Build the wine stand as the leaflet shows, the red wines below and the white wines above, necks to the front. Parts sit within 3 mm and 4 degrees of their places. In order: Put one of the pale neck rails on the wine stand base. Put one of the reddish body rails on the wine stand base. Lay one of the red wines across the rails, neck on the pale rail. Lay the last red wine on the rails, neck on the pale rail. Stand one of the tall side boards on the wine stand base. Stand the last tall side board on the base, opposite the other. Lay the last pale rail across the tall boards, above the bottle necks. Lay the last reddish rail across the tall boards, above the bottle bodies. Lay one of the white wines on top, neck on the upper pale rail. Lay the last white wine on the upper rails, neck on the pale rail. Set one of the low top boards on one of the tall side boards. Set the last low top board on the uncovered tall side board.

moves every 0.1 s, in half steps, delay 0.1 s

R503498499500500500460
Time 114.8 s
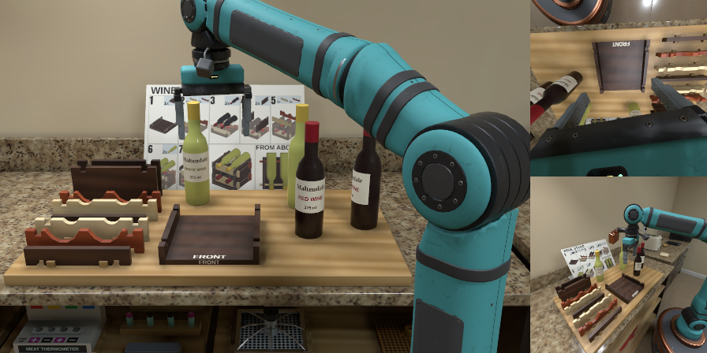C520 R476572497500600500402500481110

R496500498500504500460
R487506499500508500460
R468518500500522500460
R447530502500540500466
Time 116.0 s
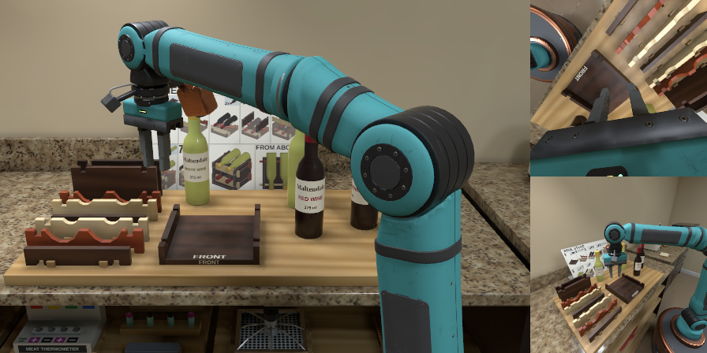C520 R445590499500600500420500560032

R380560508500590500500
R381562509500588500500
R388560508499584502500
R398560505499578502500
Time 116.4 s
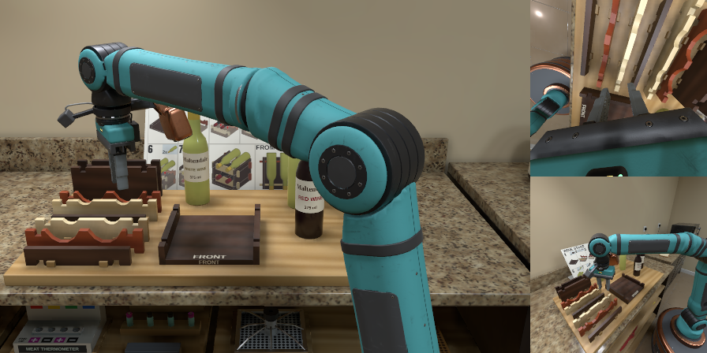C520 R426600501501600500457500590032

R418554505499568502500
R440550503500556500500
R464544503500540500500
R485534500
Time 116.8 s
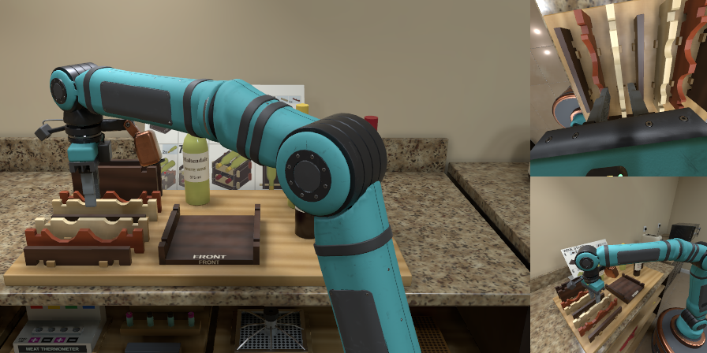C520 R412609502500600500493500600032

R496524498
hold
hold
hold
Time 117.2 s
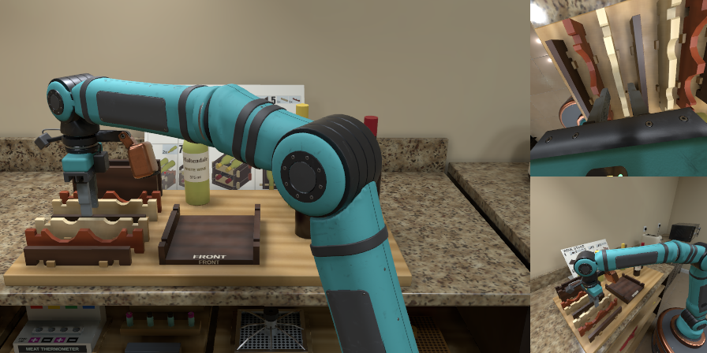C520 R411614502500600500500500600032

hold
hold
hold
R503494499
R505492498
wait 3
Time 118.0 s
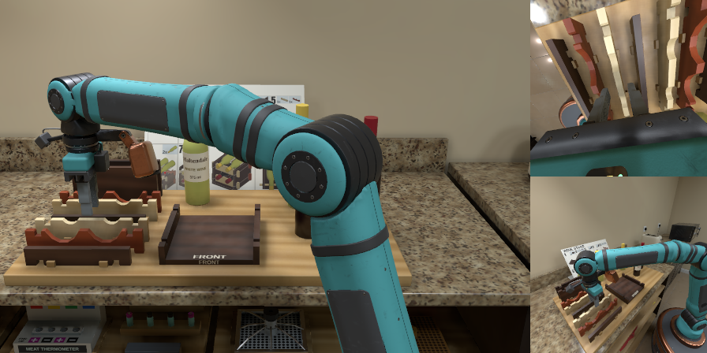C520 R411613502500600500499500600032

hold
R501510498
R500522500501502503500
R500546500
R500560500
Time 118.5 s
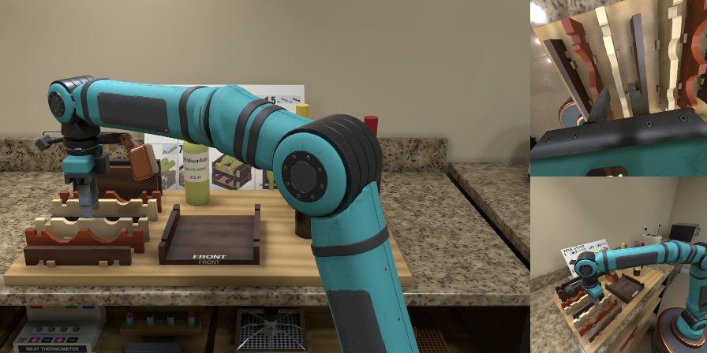C520 R411615502500600500500500600032

R503560499500500500500
R503548499
R503526499
R503510497500500500468
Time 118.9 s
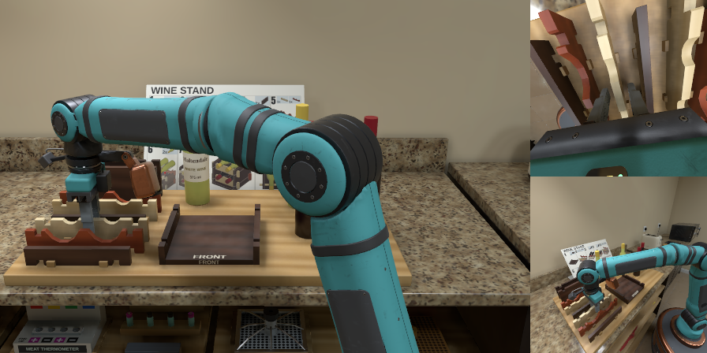C520 R411625502500600500500500600032

hold
hold
hold
R501494498
R501484498
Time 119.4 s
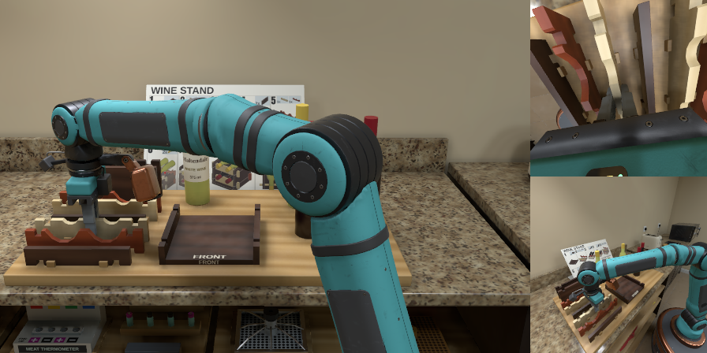C520 R411626502500600500500500600011

R503466499
R508438497
R518416492
R546406482
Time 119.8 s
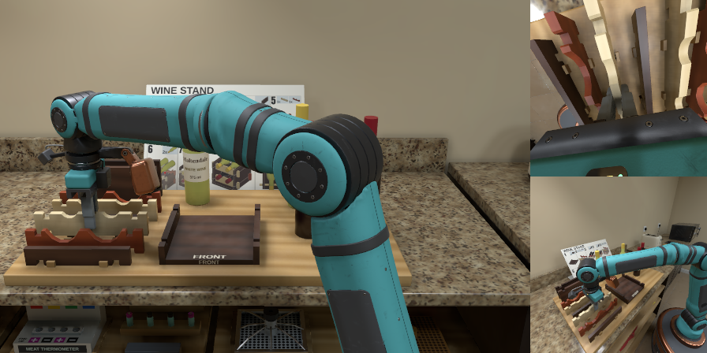C520 R411620502500600500500500600011

R579410470
R617426458
R644442449
R660460447
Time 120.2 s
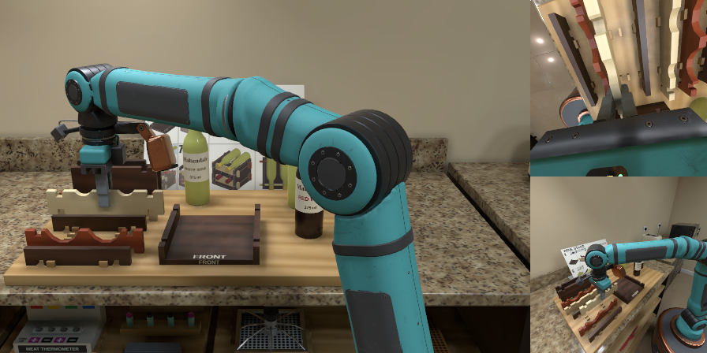C520 R424607498499600500500500600011

R669472449
R671484452
R671494454
R658508457
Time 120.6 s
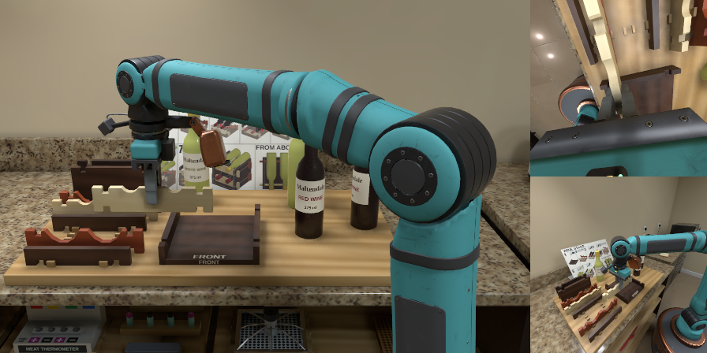C520 R450603490499600500500500600011

R640522465
R606540475
R572552484
R539552490
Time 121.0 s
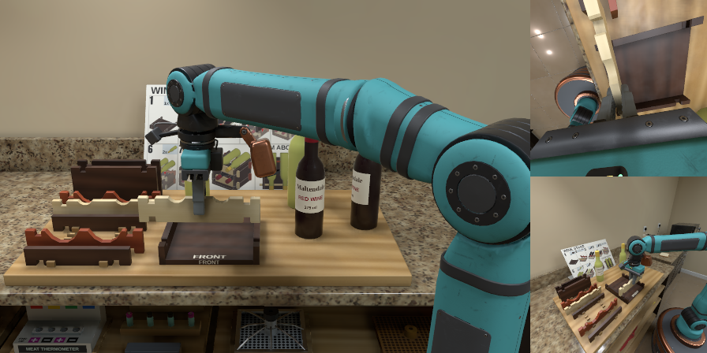C520 R471607485499600500500500600011

R518540494
R506524496
hold
hold
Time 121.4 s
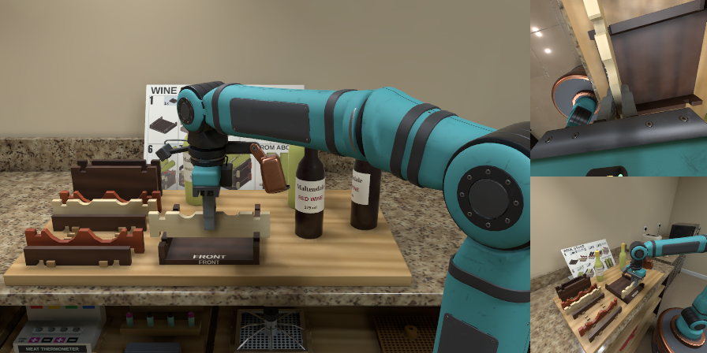C520 R474614484500600500500500600011

hold
hold
hold
hold
hold
R501498498
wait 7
R500498500
R500504500501500498500
R502508501
R502512501
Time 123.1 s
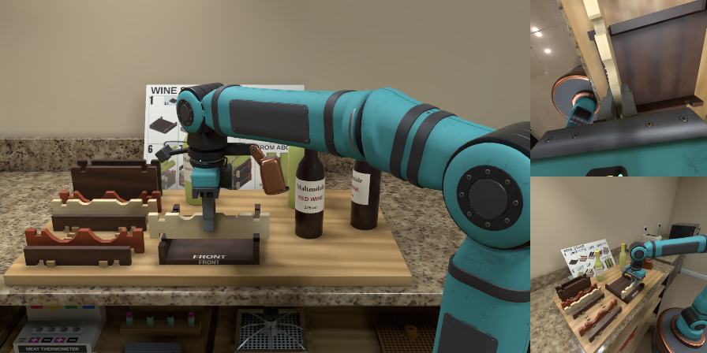C520 R474614484500600500500500600011

R502512501
R501512498
R501512498
R501512498
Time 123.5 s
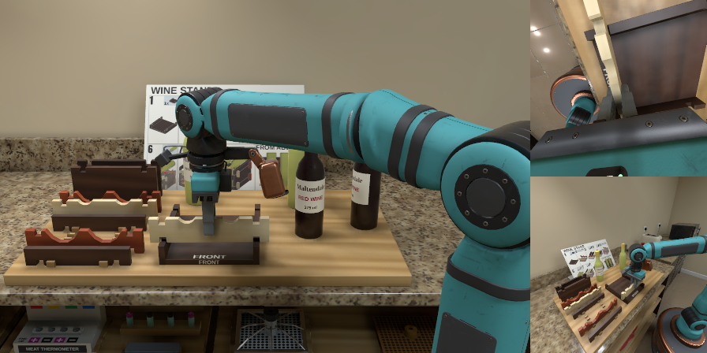C520 R474617485500600500500500600011

R503514499
R503514499
R503514499
R501512498
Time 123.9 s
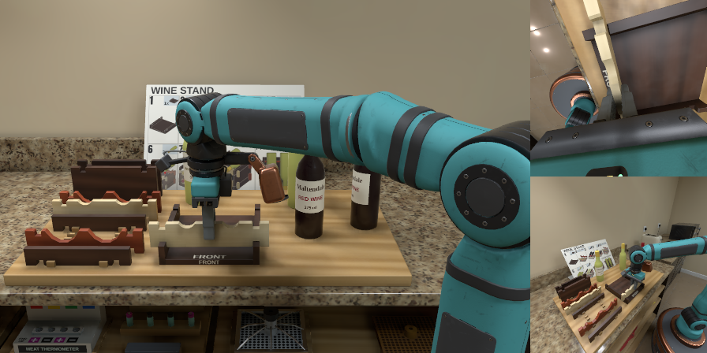C520 R474619484500600500500500600011

R501512498
R501510498
hold
hold
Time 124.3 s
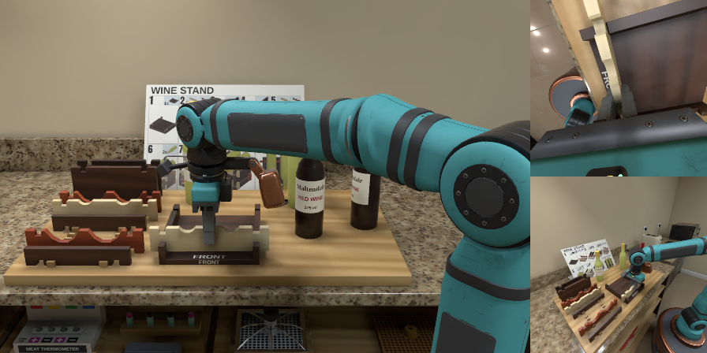C520 R474621484500600500500500600011

hold
R503502499501498498515
R503500499
hold
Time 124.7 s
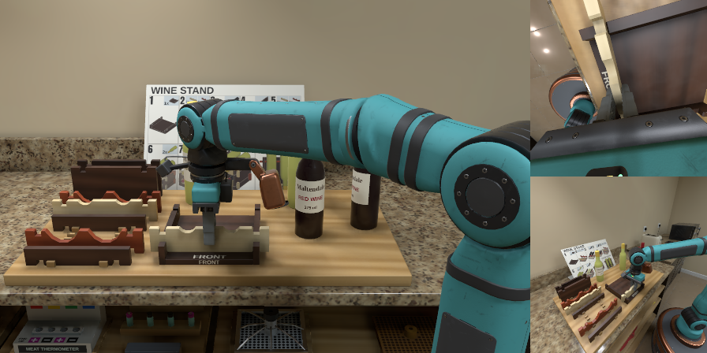C520 R474622484500600500500500600023

R501496498500500500500
hold
R501494498
R503488499
R503474499
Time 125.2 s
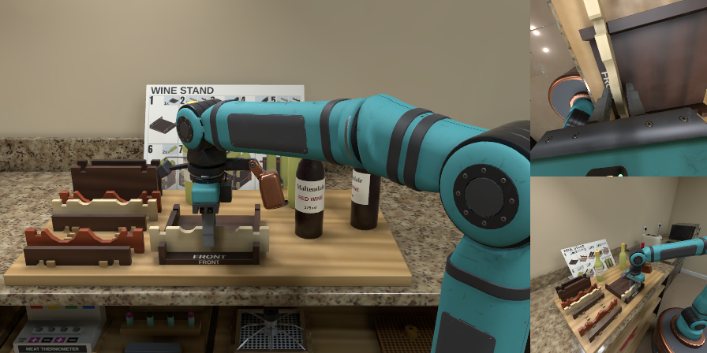C520 R474622484500600500499500600026

R503448499
R499424497
R487410499
R468410500
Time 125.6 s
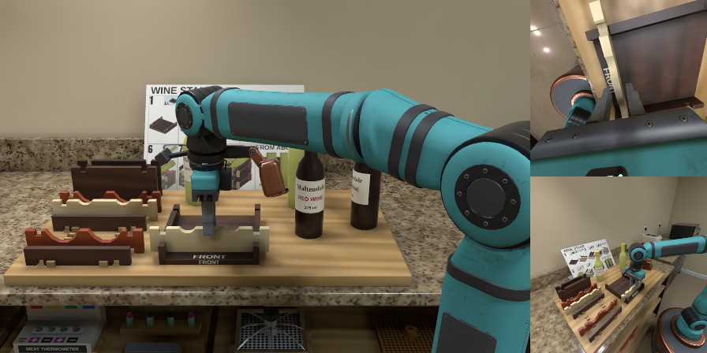C520 R473614484500600500499500600026

R434424503
R400442506
R371466509
R352484512500500500506
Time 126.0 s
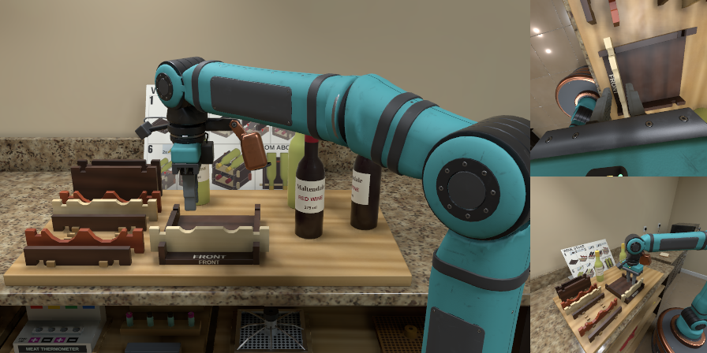C520 R463602485500600500500500600026

R343500513
R341510512
R346518512499500502500
R350524511
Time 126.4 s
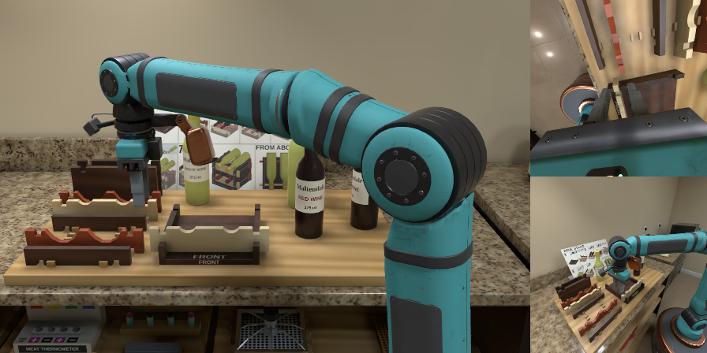C520 R438602487501600500500500600032

R365528511
R384532508
R413536505
R442540504
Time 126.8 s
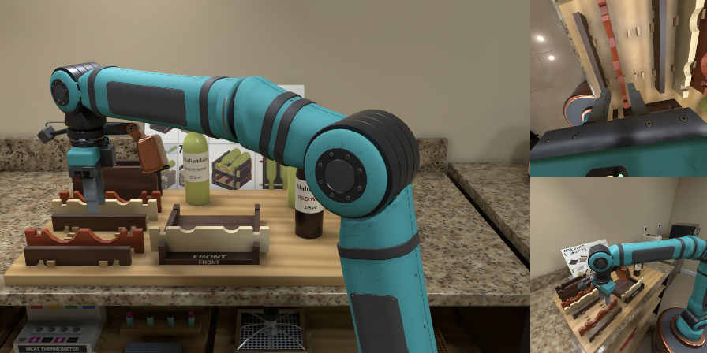C520 R417607489501600500500500600032

R469536502
R489528500
R498516499
hold
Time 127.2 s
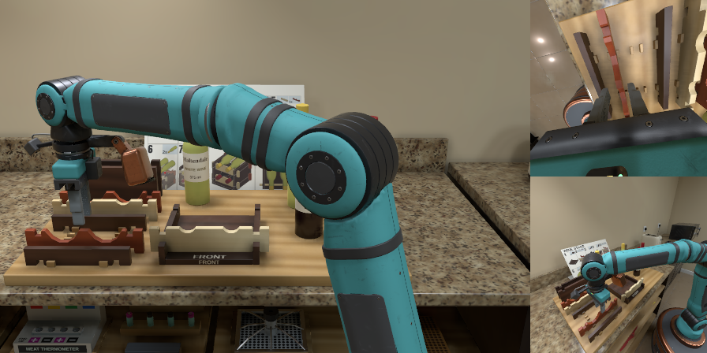C520 R411613490501600500500500600032

hold
hold
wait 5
R505508498
R505522498
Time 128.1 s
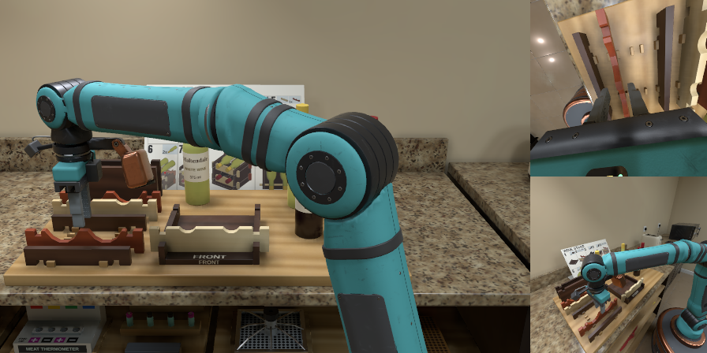C520 R411614490500600500500500600032

R504544500
R503558499
R501558498
R501544498
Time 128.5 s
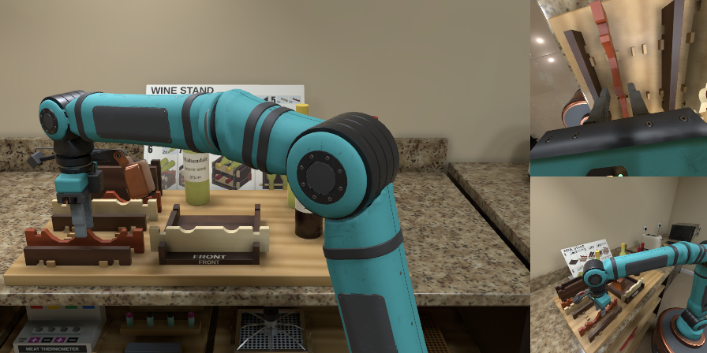C520 R411621490500600500500500600032

R503524499
R503510499501502503468
hold
hold
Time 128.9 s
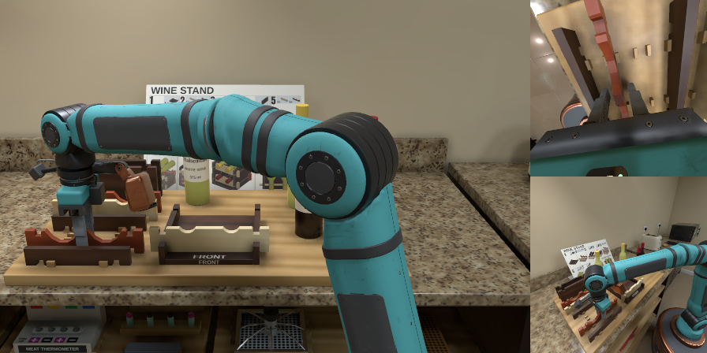C520 R411625490500600500500500600022

R503496497500500500500
R503494499
R503484499
R503470499
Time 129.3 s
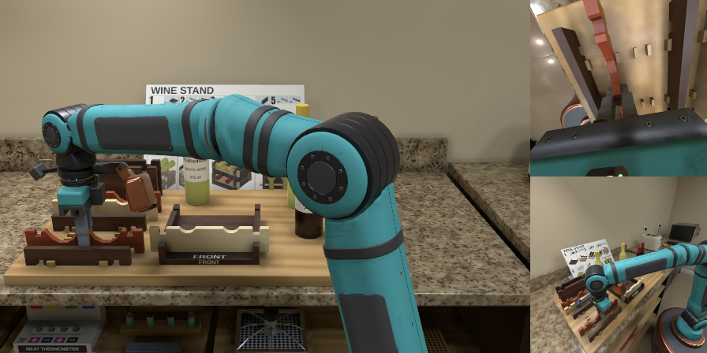C520 R411625490500600500500500600011

R504444502
R508422506
R524412525
R546416545
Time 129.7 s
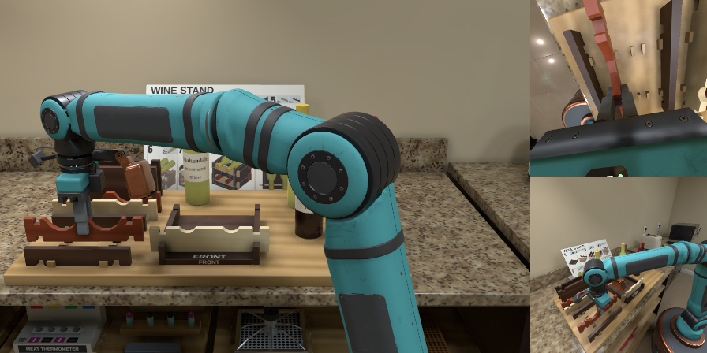C520 R412617491500600500500500600011

R577432569
R604448582
R628464588
R640474584
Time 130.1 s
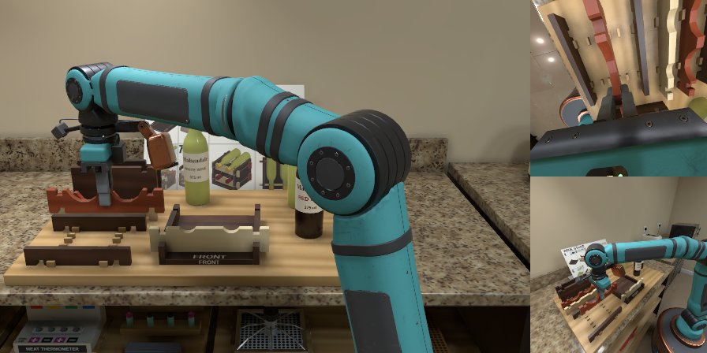C520 R423607501499600500500500600011

R649484575
R653490565
R657496554
R656502547
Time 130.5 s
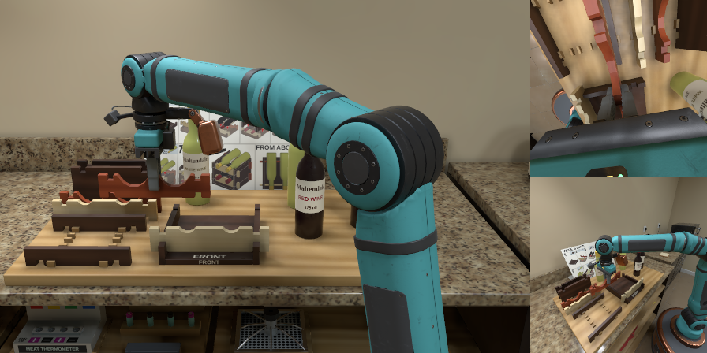C520 R446605513499600500500500600011

R643510536501500498500
R626520526
R593534515
R564544507
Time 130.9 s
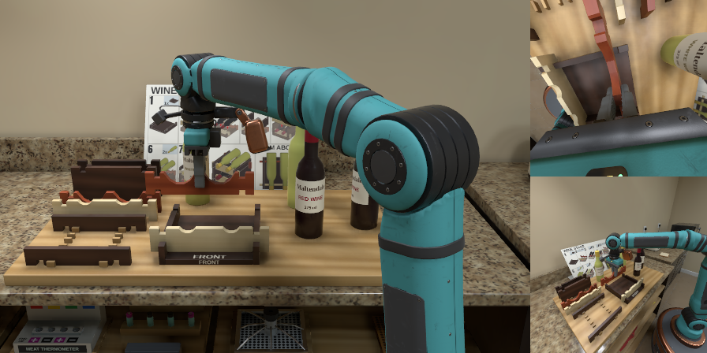C520 R468607519499600500500500600011

R534540501
R515532500
R505520498
R503508499
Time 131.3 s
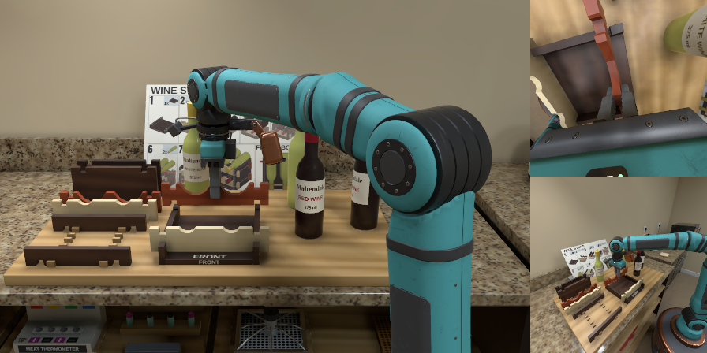C520 R474613520500600500500500600011

hold
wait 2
R503502499
R503506499
R503510499
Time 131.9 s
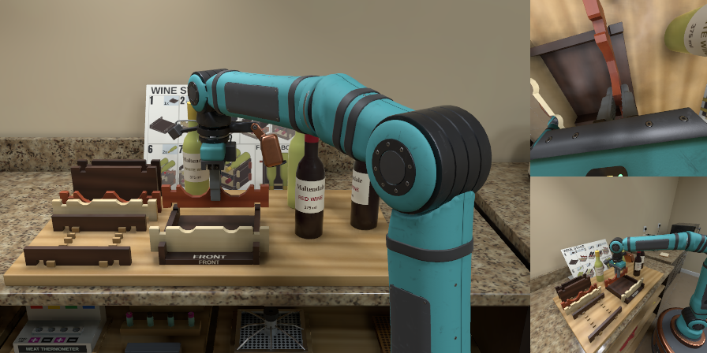C520 R474614520500600500500500600011

R503512499
R503512499
R503514497
R503512497
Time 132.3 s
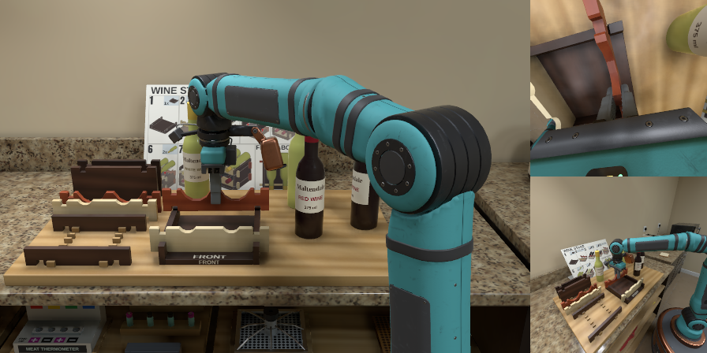C520 R474616520500600500500500600011

R503512497
R503512499
R501514498
R501514498
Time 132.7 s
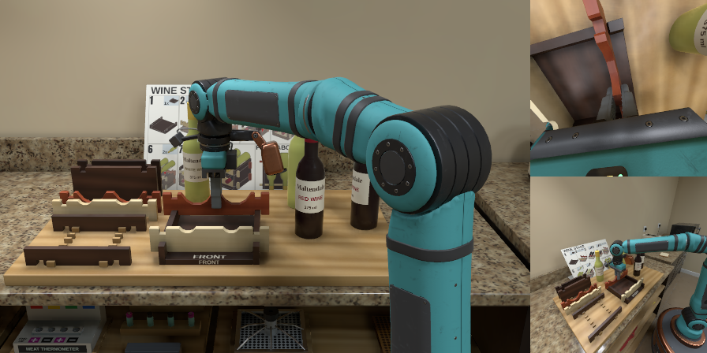C520 R474619520500600500500500600011

R503516499
R503512499
hold
R503502499501500498500
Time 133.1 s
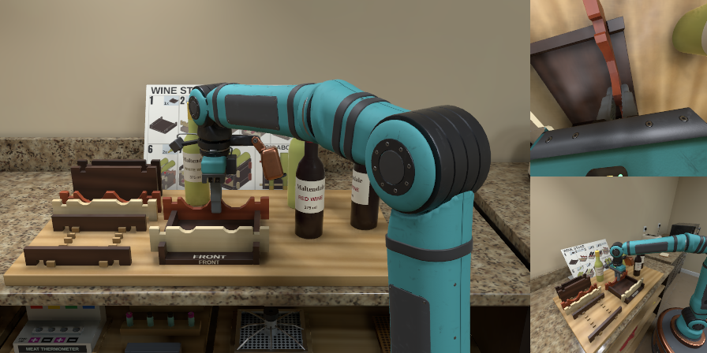C520 R474622520500600500500500600012

hold
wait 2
R503502499501500498514
R503500499
hold
